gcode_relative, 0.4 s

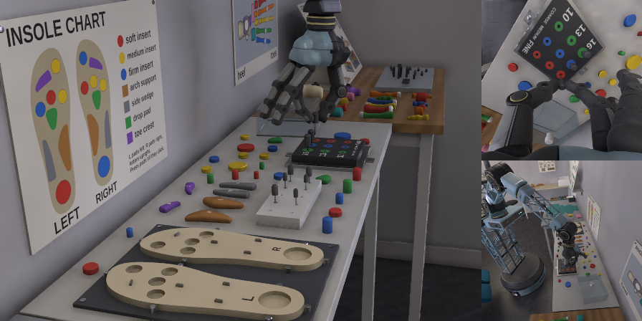R 841 -247 887, 2 5 -100, 47 88 6, 9, tips 0 -17 176, 30 105 171, 0 16 178, -30 105 171. Base. Camera 154 814 1210, 61 -72 -32, -77 -64 -3

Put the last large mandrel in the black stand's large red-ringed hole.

G91 G1 X-0.9 Y0.1 Z-9.4 A0.0 B0.0 C0.0 S0.0
